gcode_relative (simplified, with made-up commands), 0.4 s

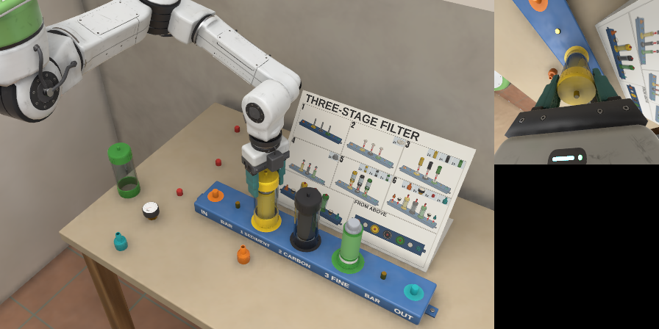R 621 -317 161, 0 0 -100, 87 -49 0, 59. Base. Camera -144 -689 1002, 65 35 -68, 45 -89 -3

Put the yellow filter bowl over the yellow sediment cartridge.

G91 G1 X0.1 Y-0.1 Z-0.3 A-0.1 B0.1 C-50.1 S54.5
